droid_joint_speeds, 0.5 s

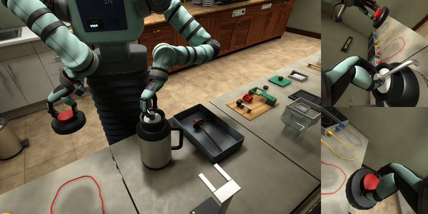R joints 114 18 -125 86 -97 94 -49, 448 -92 1088, 0 -1 -100, 7 -100 1, 44, tips 20 11 104, 15 69 105, 1 66 105. L joints 19 48 -31 126 56 -79 33, 414 179 1043, 21 9 -97, -75 66 -10, 15, tips 13 -26 104, 18 -54 105, 3 -54 104. Torso joints 413. Base. Camera 890 205 1453, -78 1 -63, 5 100 -5

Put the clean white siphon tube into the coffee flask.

[0.00, 0.00, 0.00, 0.00, 0.00, 0.00, 0.00, 0.64, -0.002, 0.000, 0.000, 0.000, 0.000, 0.000, 0.000, 0.000, 0.000, -0.07, -0.04, -0.04, -0.08, -0.12, 0.13, -0.09, 1.00, 0.000, 0.000, 0.000, 0.000, 0.000, 0.000, 0.000, 0.000, 0.000, 0.000, 0.000, 0.000, 0.000]
